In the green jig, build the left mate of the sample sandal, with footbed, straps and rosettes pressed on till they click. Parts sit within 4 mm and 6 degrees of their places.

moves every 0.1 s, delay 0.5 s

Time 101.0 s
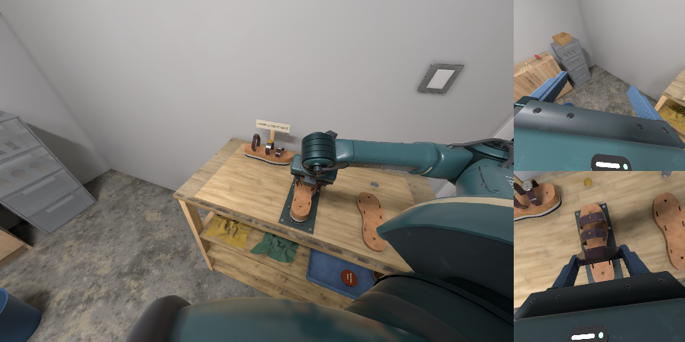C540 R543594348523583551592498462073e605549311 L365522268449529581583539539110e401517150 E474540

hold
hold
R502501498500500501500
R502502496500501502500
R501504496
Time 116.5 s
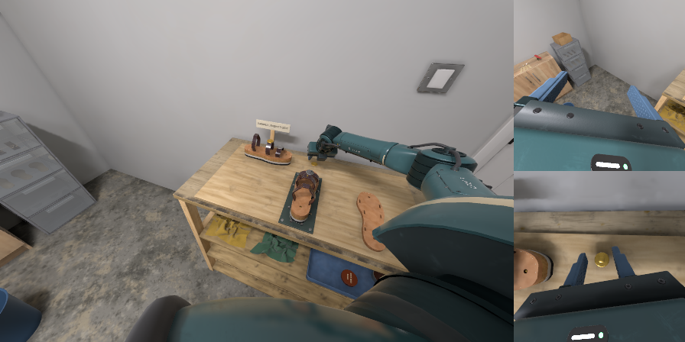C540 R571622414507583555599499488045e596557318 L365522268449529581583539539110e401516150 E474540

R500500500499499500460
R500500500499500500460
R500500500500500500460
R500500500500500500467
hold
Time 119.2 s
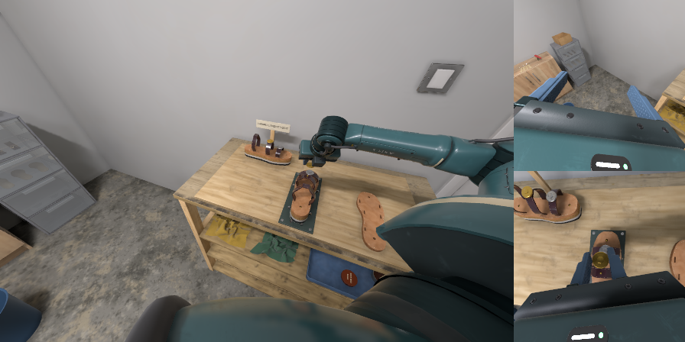C540 R548593368507583555599499489029e612545305 L365522268449529581583539539110e401517150 E474540

hold
R501503501
R502505501501500500500
R502507501
R501506500
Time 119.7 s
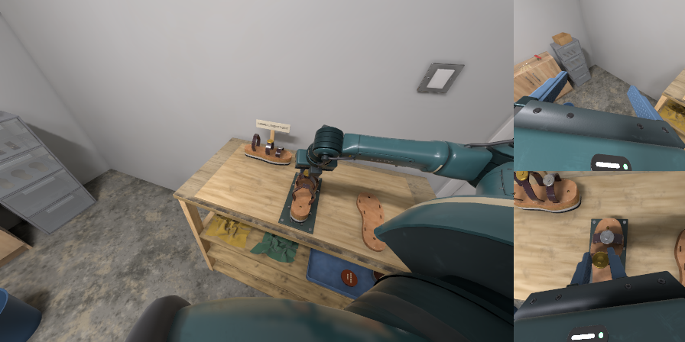C540 R546597364507584554599499489029e611546305 L365522268449529581583539539110e401517150 E474540

R500504500
R500502500
hold
hold
R500505500
R500509500
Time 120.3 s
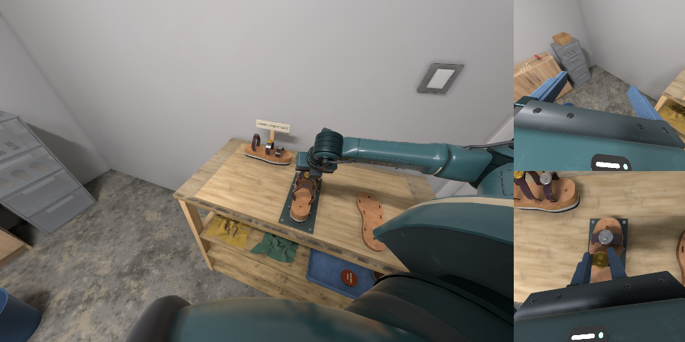C540 R546600365507583555599499488029e612547304 L365522268449529581583539539110e401517150 E474540

R500512500
R500515500
hold
R500514500
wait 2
R500508500
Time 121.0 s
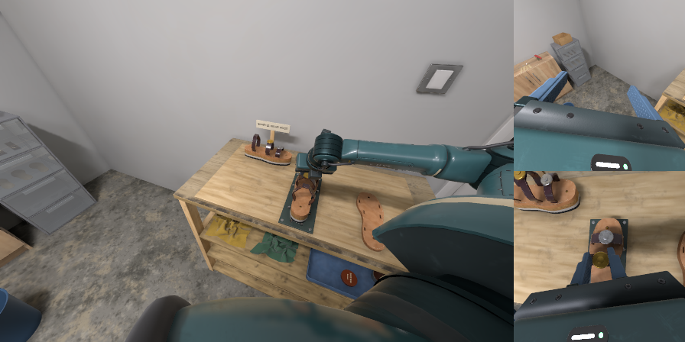C540 R546600365507582557599500488030e612547305 L365522268449529581583539539110e401517150 E474540

R500504500
R500500500
R500497500
hold
hold
R500497500
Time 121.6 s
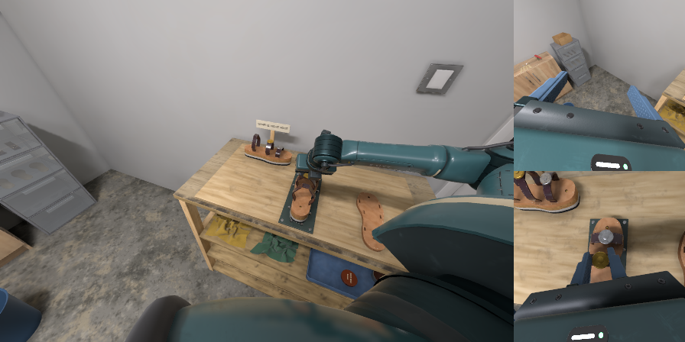C540 R546601365507583556599499488030e612547305 L365522268449529581583539539110e401517150 E474540

hold
hold
hold
R500502500
R500505500500500500513
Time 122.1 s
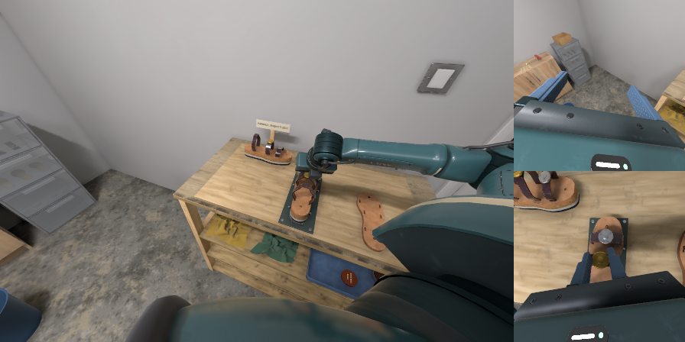C540 R546600365507583555599499488030e612547304 L365522268449529581583539539110e401517150 E474540

hold
hold
hold
hold
hold
R498491497
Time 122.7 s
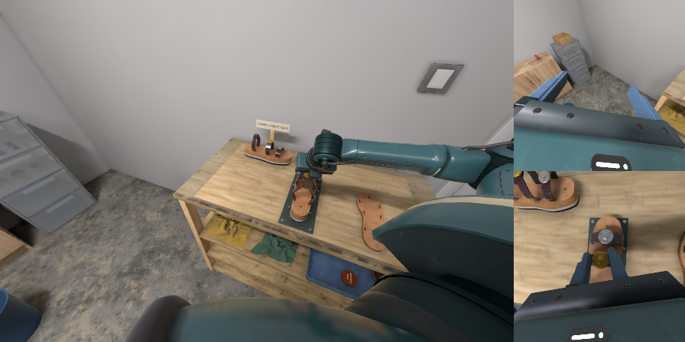C540 R546601365507583555599499488040e611547305 L365522268449529581583539539110e401517150 E474540

R495481493
R487474482
R479473471e492497510
R474473465e487499515
R473474464e481499520
R473476464e477501523
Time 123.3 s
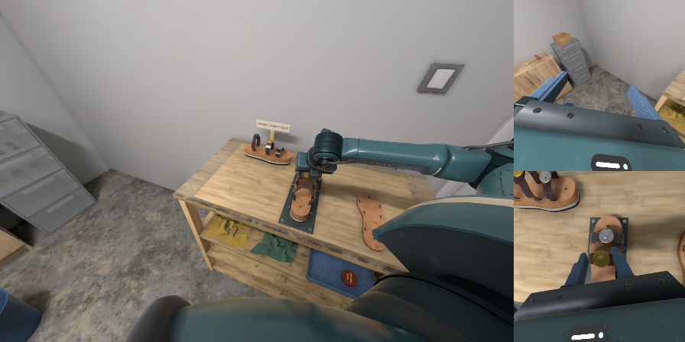C540 R545597364507583555599500489043e611546305 L365522268449529581583539539110e401517150 E474540

R476478467
R482483475499500499500
R488489483
R494495492
hold
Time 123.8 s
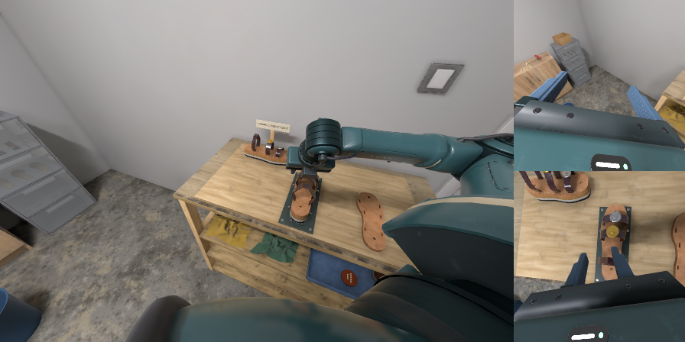C540 R533583346507583555599500488043e604546313 L365522268449529581583539539110e401517150 E474540

R499500500
hold
hold
hold
hold
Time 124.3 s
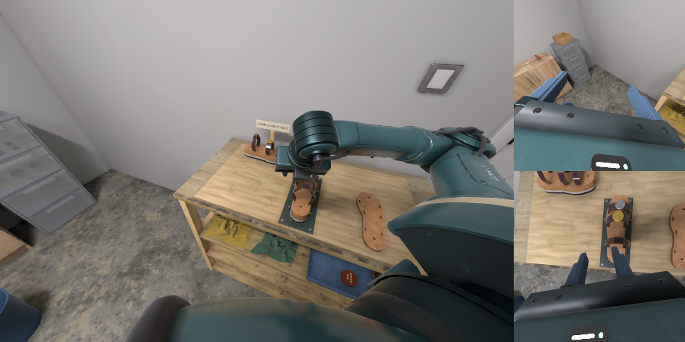C540 R527578339507583555599499488043e597546319 L365522268449529581583539539110e401517150 E474540

hold
hold
hold
hold
hold
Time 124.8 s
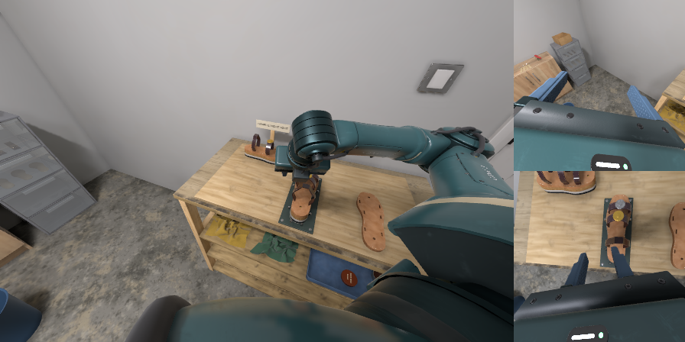C540 R527578339507583555599499488043e596546319 L365522268449529581583539539110e401517150 E474540

hold
hold
hold
hold
hold
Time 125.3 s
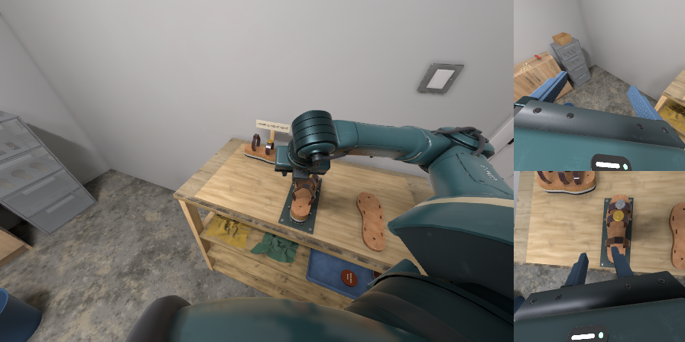C540 R527578339507583555599499488043e596546319 L365522268449529581583539539110e401517150 E474540

done
